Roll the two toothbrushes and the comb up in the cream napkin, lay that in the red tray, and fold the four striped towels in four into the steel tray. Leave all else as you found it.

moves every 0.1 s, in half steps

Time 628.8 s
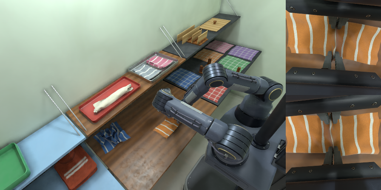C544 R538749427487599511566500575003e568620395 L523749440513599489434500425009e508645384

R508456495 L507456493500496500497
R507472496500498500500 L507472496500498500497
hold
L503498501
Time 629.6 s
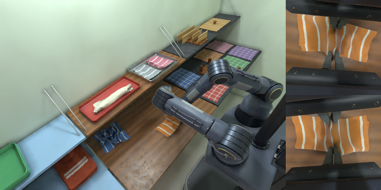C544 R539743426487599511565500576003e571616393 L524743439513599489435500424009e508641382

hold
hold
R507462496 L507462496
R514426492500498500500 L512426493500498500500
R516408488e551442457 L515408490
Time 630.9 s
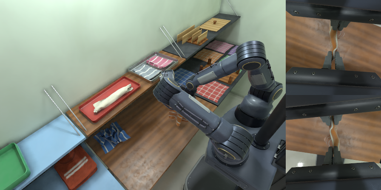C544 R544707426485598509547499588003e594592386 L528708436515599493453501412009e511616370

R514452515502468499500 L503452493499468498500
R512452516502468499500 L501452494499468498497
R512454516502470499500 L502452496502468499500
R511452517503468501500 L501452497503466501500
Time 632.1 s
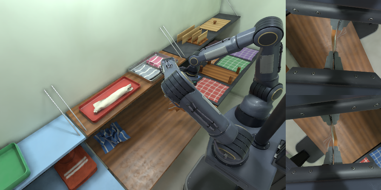C544 R546680439482598501476495597003e613579404 L527680434515598509526505404003e518598354

R493458526503464501500e512496530 L502458499503464501500
R492456524503464501500e511496529 L501456497503462501500
R492454521501464502500e510498527 L501454497502464499500
R492454521504470502500 L503454501503468501500
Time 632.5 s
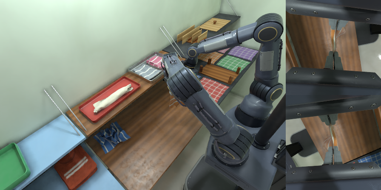C544 R544671444481598497452493587003e616578410 L527671434512598514550507414003e523593350

R490454522505474504500 L501454502505472504500
R489452521505476504500 L500452504505474504500
R490450518505476504500 L500450507505474504500
R488450519505478504500 L499450510505474504500
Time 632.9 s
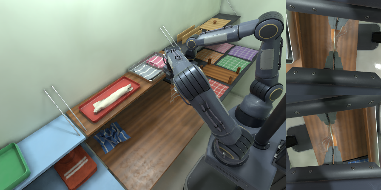C544 R542661449479598497437489577003e618578413 L527662435506598519566511426003e528588347

R488454519505480504500 L499454510505478504500
R494470513504486502500 L499468506502486503500
R498488504 L498486501501494502500
L502498499
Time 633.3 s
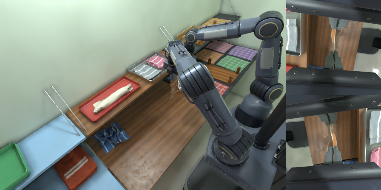C544 R540655451478598497430486570003e619578415 L526655437502598522573514433003e530587347

hold
hold
hold
hold
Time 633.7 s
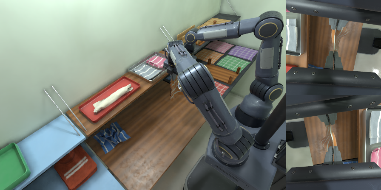C544 R540655451478598498430486570003e619578415 L526655437502598522573514433003e530587347

hold
hold
hold
hold
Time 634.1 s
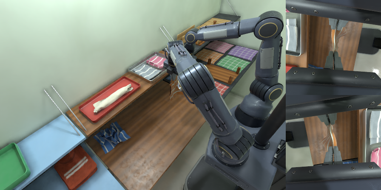C544 R540655451478598498430486570003e619578415 L526655437502598522573514433003e530587347

hold
hold
hold
L502500499502500499500
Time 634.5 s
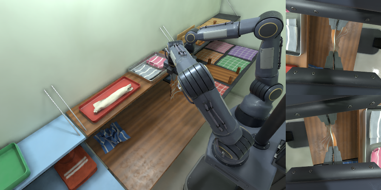C544 R540655451478598498430486570003e619578415 L526655437502598522573514433003e530587347

R502496499506500491500 L502504499506500491500
R501492497513500483500 L503508501513500483500
R498492497517500478500 L500510500517500478500
R500492496518500477500 L502510499518502477500
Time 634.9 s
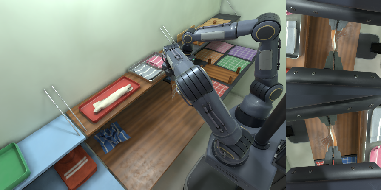C544 R540654451488599504429488569003e614579412 L526657437512595529574511434003e528588343

R501492497518500477500e458514467 L503510498518502479500
R501492497517498478500e457516468 L504510500518502479500
R502494499517500478500 L503510501518502477500
R502494499515500479500 L503510501517502478500
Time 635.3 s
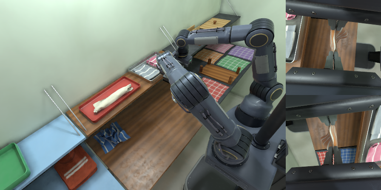C544 R539653451504599516427492568003e606582406 L527659437527587540575508434003e523590338

R502494499510500486500 L503506501510500486500
hold
R504498500
hold
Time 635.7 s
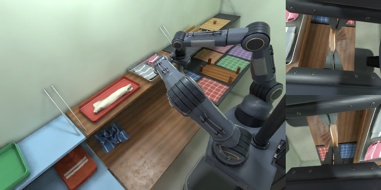C544 R539652451510597521427493568003e603583404 L527660438532584544575506434003e521591337

hold
hold
hold
hold
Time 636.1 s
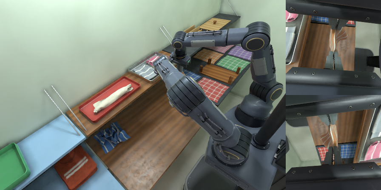C544 R539653451510597521427493568003e603583404 L527660438532584544575506434003e521591337

hold
hold
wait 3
L502500499500500500528
hold
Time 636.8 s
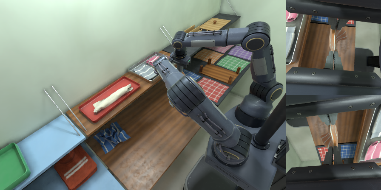C544 R539652451510597521427493568003e603583404 L527660437532584544575506434003e521591337

hold
hold
hold
hold
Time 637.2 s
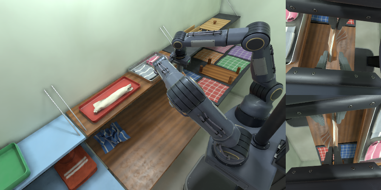C544 R539652451510597521427493568003e603583404 L527661437532584544575506434031e521591337

hold
hold
hold
hold
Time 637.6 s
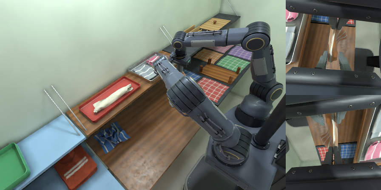C544 R539653451510597521427493568003e603583404 L527661437532584544575506434031e521591337

hold
hold
hold
hold
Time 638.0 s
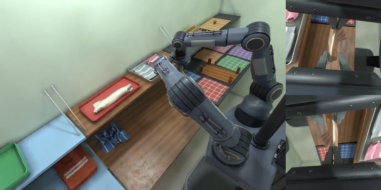C544 R539653451510597521427493568003e603583404 L527661437532584544575506434031e521591337

hold
L499518491508502490503
L494536483516504480506
L489548479519504474500
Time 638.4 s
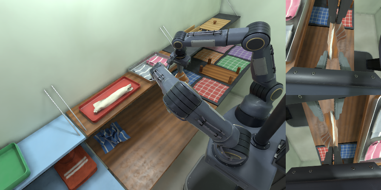C544 R539653451510597521427493568003e603583404 L526665435540577549574504433034e518594334

L491546482520504476510
L496546486518504477500
L499548491520504476500
L501550494524504473500
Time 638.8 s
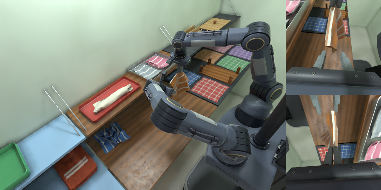C544 R539652451510597521427493568003e603583404 L524675433554561557573500431041e507606329

L503550498526502474500
L505548497528500473500
L506548499528500473503
L507550500528500473500
